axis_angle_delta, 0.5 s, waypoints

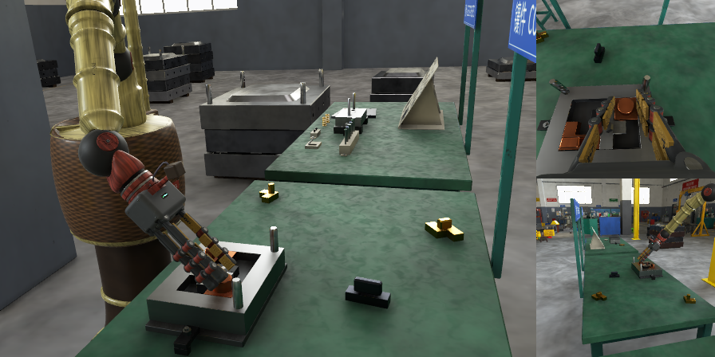R 658 -501 97, 70 8 -71, 11 -99 0, 44. Camera 1055 -1116 501, -41 85 -33, 91 41 -5

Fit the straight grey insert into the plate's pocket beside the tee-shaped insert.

position: 6.9 5.6 3.1; rotation: 0.00 -0.58 -0.82 4.3; gripper: 6.2
